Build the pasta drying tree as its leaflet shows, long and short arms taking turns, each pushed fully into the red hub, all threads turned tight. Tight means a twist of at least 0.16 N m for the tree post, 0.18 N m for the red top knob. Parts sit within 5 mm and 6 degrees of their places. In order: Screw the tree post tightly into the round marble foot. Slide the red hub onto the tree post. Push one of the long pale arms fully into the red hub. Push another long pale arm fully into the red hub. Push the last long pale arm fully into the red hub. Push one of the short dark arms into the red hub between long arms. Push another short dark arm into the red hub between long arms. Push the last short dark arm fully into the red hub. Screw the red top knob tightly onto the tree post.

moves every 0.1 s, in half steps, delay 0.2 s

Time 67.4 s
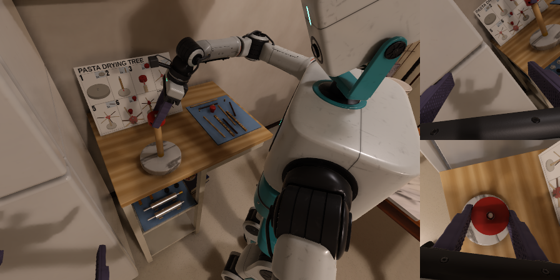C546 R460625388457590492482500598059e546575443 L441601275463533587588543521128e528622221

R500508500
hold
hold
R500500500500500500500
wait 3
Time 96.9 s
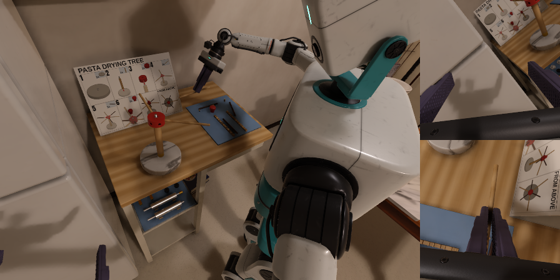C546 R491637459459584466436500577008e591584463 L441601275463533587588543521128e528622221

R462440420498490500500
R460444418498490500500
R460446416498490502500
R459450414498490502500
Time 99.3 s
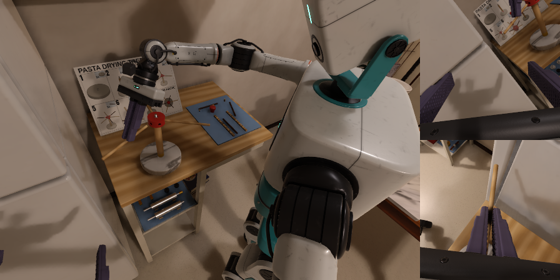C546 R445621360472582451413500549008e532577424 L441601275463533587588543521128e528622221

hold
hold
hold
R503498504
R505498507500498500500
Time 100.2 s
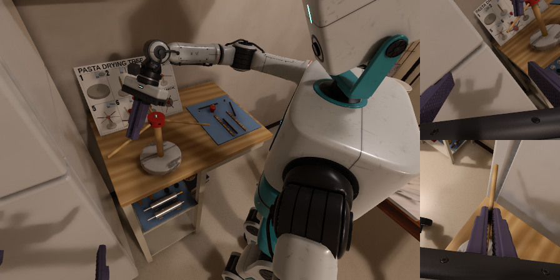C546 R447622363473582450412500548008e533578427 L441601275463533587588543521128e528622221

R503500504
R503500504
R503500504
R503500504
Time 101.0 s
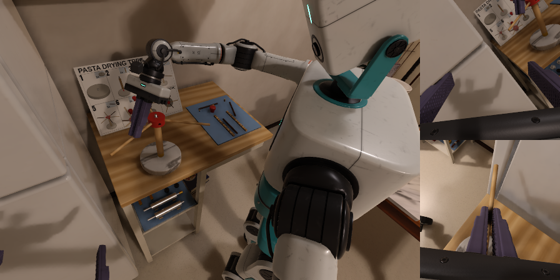C546 R448622365472582450412500548008e534578429 L441601275463533587588543521128e528622221

R506502509
R504500509
R503500507
R503500506
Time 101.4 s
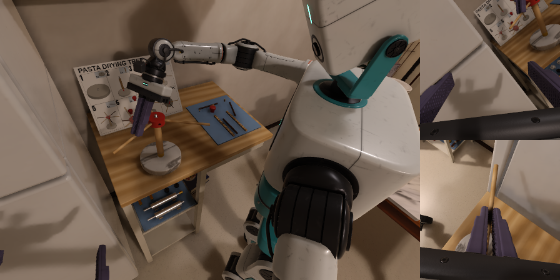C546 R449622368472582450413500548008e536579431 L441601275463533587588543521128e528622221

R503500504
R503500506
hold
hold
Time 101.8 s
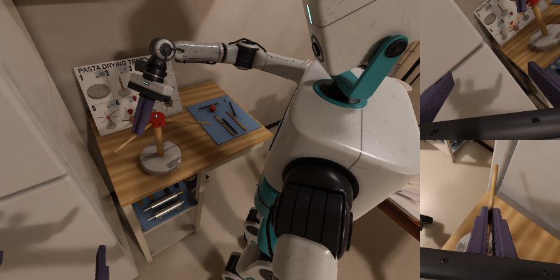C546 R449622368472582450412500548008e536579432 L441601275463533587588543521128e528622221

R500500500500500500500
hold
hold
hold
R500500502500500500522
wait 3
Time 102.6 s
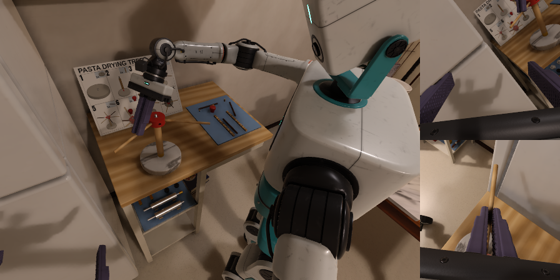C546 R449622368472582450412500548014e536579432 L441601275463533587588543521128e528622221

hold
hold
hold
hold
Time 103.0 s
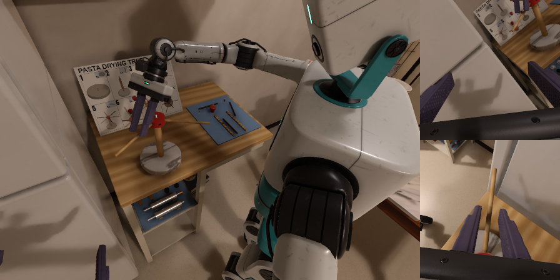C546 R450622368472582450412500548030e536579432 L441601275463533587588543521128e528622221

R502478502502500498500
R503454506502502498500
R511434514500508500500
R523430524500514500500
R540456539502524498500
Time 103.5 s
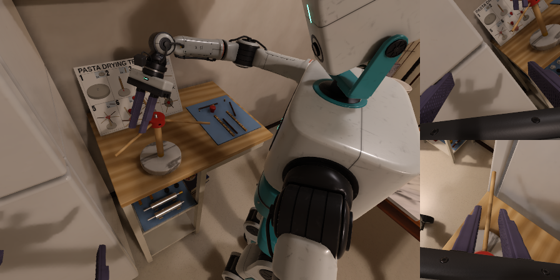C546 R450615369472582451413500550030e537574433 L441601275463533587588543521128e528622221

R552492551501532496500
R557512556501536496500
R558516558501536496500
R558516558501536496500
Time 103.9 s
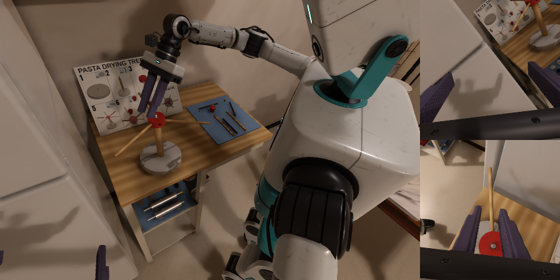C546 R459608379464583458425501566030e549571445 L441601275463533587588543521128e528622221

R557516556501536496500
R558518558503536493500
R560518558503536493500
R560520558501538496500
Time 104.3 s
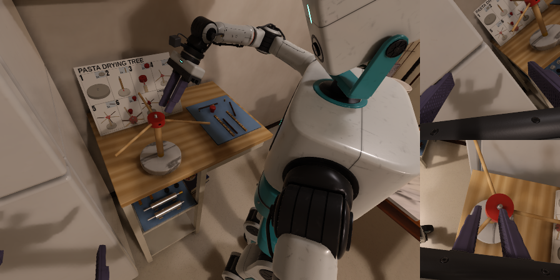C546 R472612391455585471447501585030e563571455 L441601275463533587588543521128e528622221

R558522558501538496500
R557524556501536494500
R557526554501536494500
R557530554501536496500e558502514
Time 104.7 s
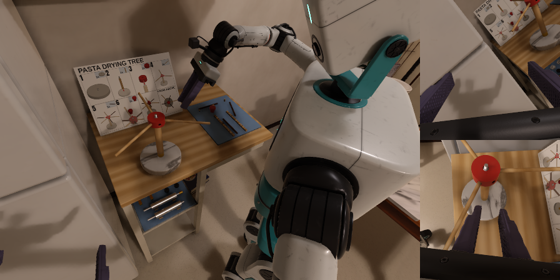C546 R485616405451586485473501596030e578571461 L441601275463533587588543521128e528622221

R557532554501536496500e552500508
R555534553501536494500e551506509
R554538551499536494500e548512505
R554540549499538496500e547510503
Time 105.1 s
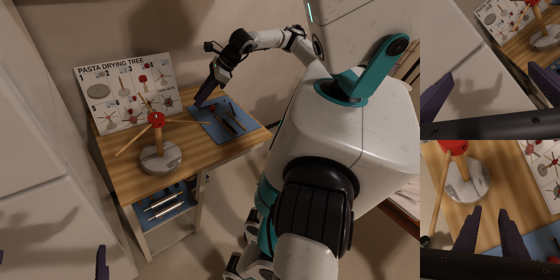C546 R498623417452588499501501600030e590573464 L441601275463533587588543521128e528621221

R554544549499538496500
R552546549499536496500
R552548547499536494500
R551550545499536494500
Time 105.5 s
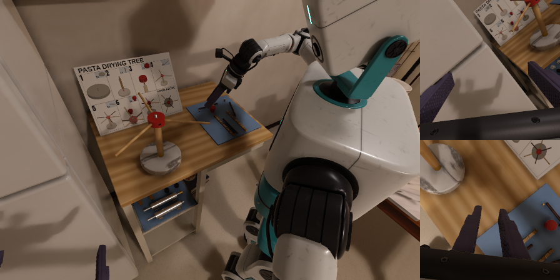C546 R510632428456589512530502595030e601575464 L441601275463533587588543521128e528622221

R549554546499536496500
R549556546499538496500
R551556543499538496500
R551554543499536496500
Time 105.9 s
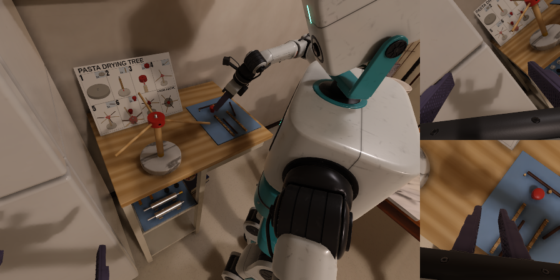C546 R521644438464591522555502583030e610579463 L441601275463533587588543521128e528622221

R549556542499536496500
R544560539499532496500
R537560532499526496500
R526556520500518498500
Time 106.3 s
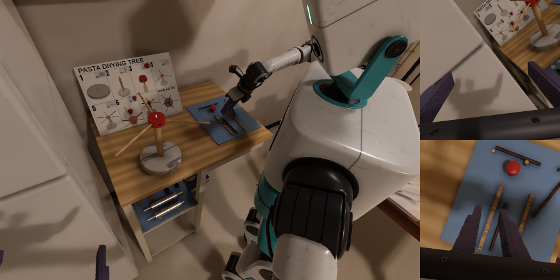C546 R532656448474592530576501565030e615581462 L441601275463533587588543521128e528622221

R514550508500508500500e492506500
R505538503500504500500
R498522500
hold
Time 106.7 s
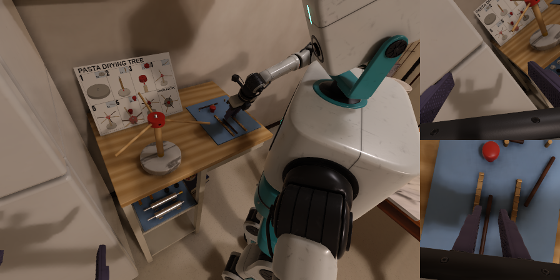C546 R536668452478592533583500556030e614583462 L441601275463533587588543521128e528622221

R502502500
hold
R500500500
R498502500500500500488
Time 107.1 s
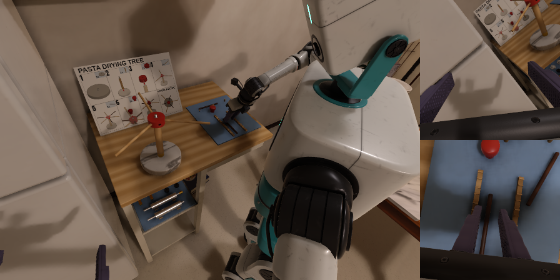C546 R537670452478592533583500555030e614583462 L441601275463533587588543521128e528622221

R500512500500502500500
R502522498500504500500
R502524498
R500522500
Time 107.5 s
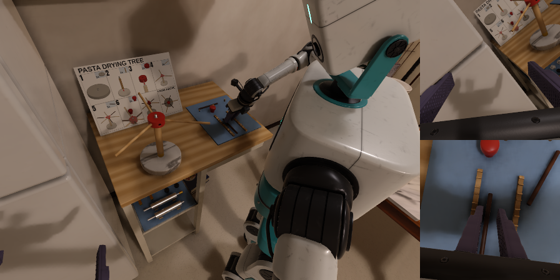C546 R536673451479592533584500554018e613584462 L441601275463533587588543521128e528622221

R500516502
R500510500
hold
R500502500
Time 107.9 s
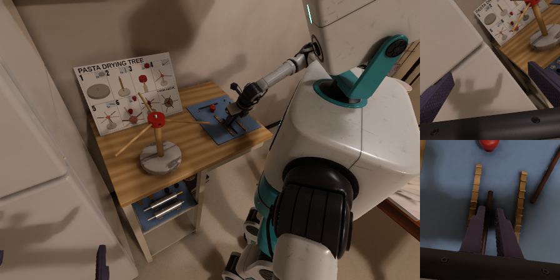C546 R537676452479592533584500554018e612586462 L441601275463533587588543521128e528622221

R500502500500500500482
hold
hold
hold
hold
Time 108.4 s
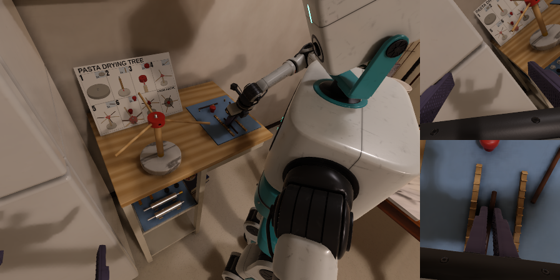C546 R536676451479592533584500554008e612586462 L441601275463533587588543521128e528622221

hold
R500482500
R500460498
R499440484
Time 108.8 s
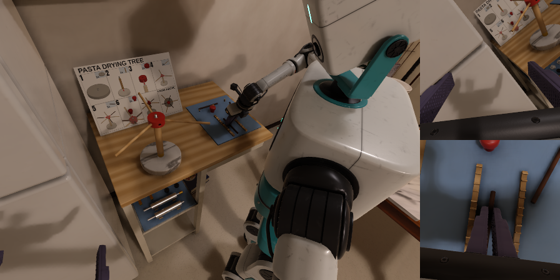C546 R536675451479592533584500554008e612585462 L441601275463533587588543521128e528622221

R500432465
R499442439
R493456418
R479464412e407512505
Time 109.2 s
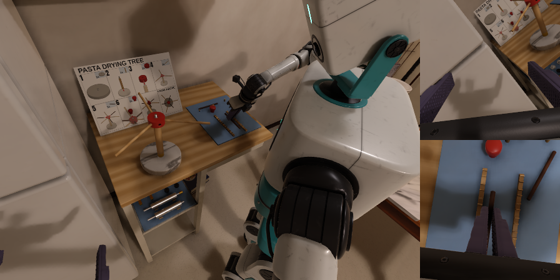C546 R536662444479592533584500554008e612583463 L441601275463533587588543521128e528622221

R466464415
R463466413
R467468411
R472466408498502500500e372496467
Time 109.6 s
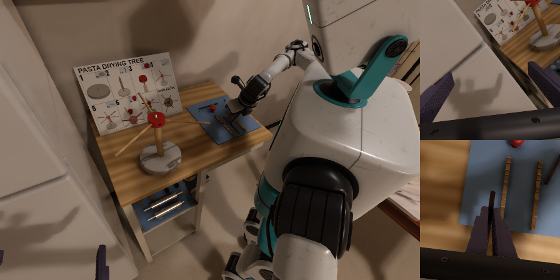C546 R530654424479592533584500554008e589586462 L441601275463533587588543521128e528622221

R482466406e373466461
R494466405e377442452
R499464407e382426437
R488462413e396414426
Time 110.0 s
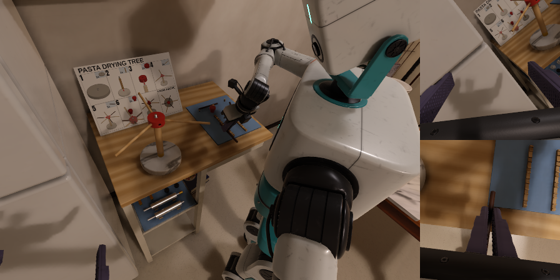C546 R527646403479592533585501553008e561580453 L441601275463533587588543521128e528622221

R469462420e418408424
R446464429498502498500e437426424
R429466438e453456436
R419470448498500500500
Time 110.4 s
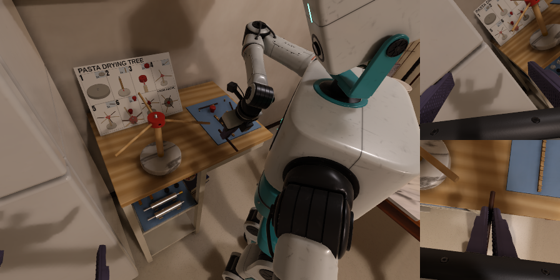C546 R520638386480592534585500552008e541562436 L441601275463533587588543521128e528622221

R412472456
R409472460
R408474464
R406476467
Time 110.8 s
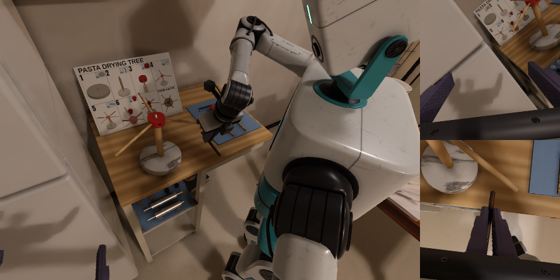C546 R502631375481592534586499552008e533559424 L441601275463533587588543521128e528622221

R407476469
R414478476
R424482488
R441488509
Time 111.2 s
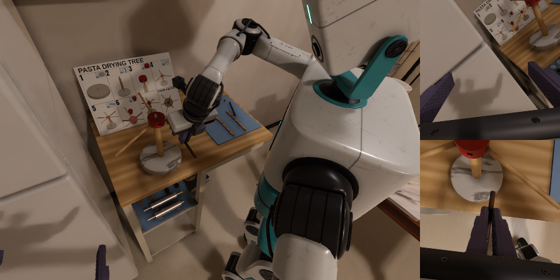C546 R482626368481592533586499552008e528558412 L441601275463533587588543521128e528622221

R456494525500500502500
R472498526
R485500517
R494500509
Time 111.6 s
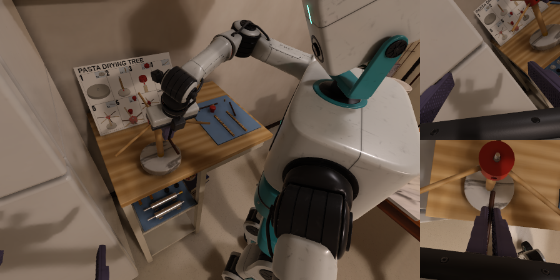C546 R472624371480592533586499552008e527558410 L441601275463533587588543521128e528622221

hold
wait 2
R500500502
R499500506500500502500
R496500509
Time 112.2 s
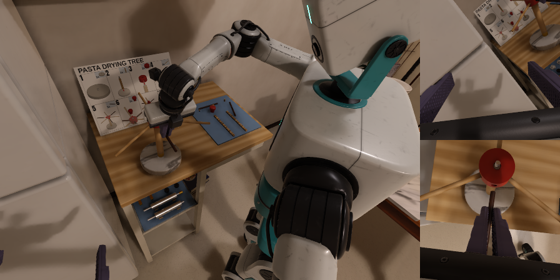C546 R471624372480592533586500552008e527558411 L441601275463533587588543521128e528622221

R496500509
R495500507
R497500505
R497500505
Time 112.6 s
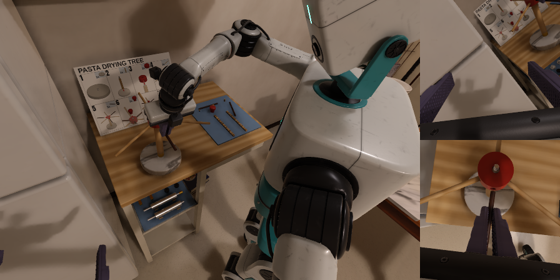C546 R470624374479592534586500552008e528558412 L441601275463533587588543521128e528622221

hold
R499500504
R497500505
R495500505
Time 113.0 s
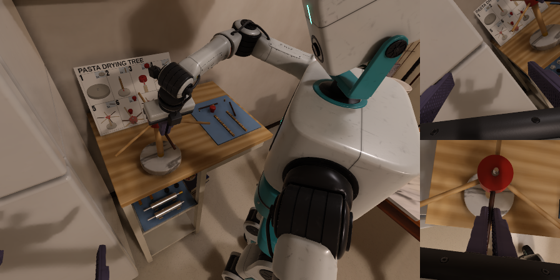C546 R470624374479592534586500552008e528558413 L441601275463533587588543521128e528622221

R495500507
R496500509
R496500509
R496500509
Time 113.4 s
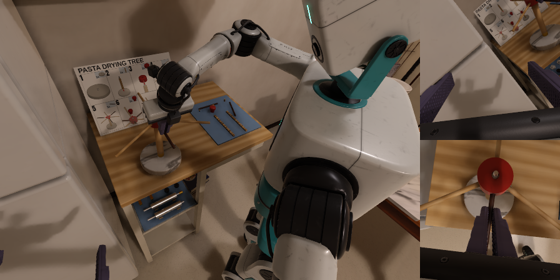C546 R469624376479592534586500552008e528558413 L441601275463533587588543521128e528622221

R494500509
R493500507
R497500505
R497500505
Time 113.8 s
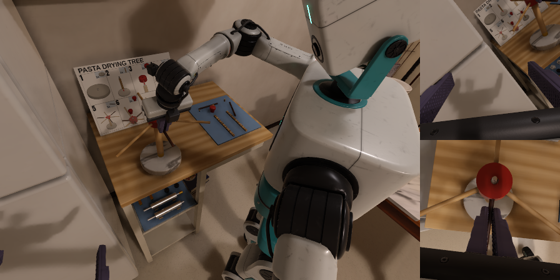C546 R468624378479592534586500552008e528558414 L441601275463533587588543521128e528622221

hold
R499500504
hold
R500500500500500500500
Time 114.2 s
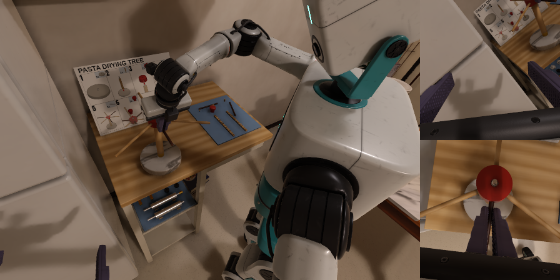C546 R467624378479592533585500552008e529558414 L441601275463533587588543521128e528622221

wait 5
R500500500500500500522
hold
hold
hold
hold
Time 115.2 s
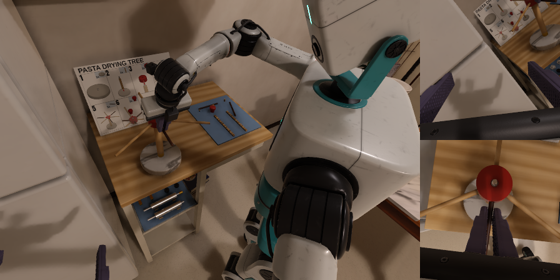C546 R467624378479592533585500552029e529558414 L441601275463533587588543521128e528622221

hold
R500480500
R503460504
R516456521500502500500
R532464543502504500500
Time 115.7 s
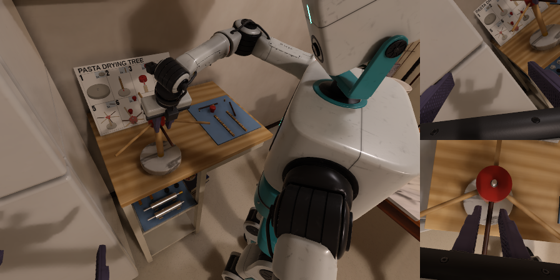C546 R467621378479592533585500552030e529556414 L441601275463533587588543521128e528622221

R547484564502506502500
R555506577502508502500
R560516582502508500500
R562516582502508498500
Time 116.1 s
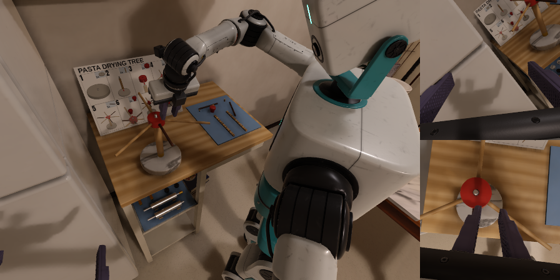C546 R475615389479591535587501549030e537553427 L441601275463533587588543521128e528622221

R562516582502508500500
R562518582502508500500
R562518582504508499500
R560518582504508499500
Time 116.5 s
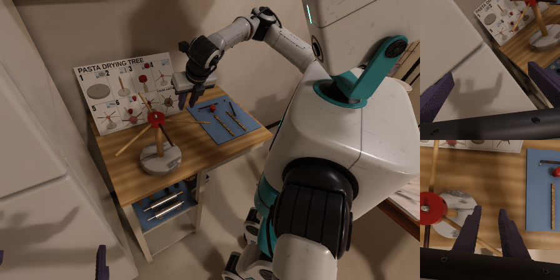C546 R489619408480591537590501544030e550555444 L441601275463533587588543521128e528622221

R560522580502510498500
R560526580502510498500e578510544
R560528578504508499500
R560528578504508501500
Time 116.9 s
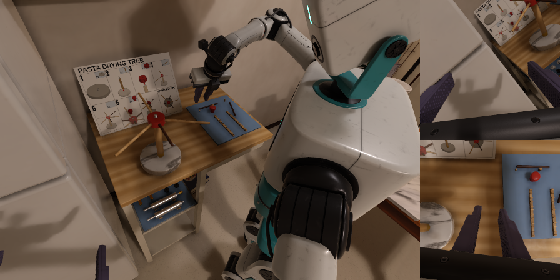C546 R502623426483590540592500538030e567558455 L441601275463533587588543521128e528622221

R560534578502508500500
R557538577502508500503
R555542575502508500500
R555544573502508500500
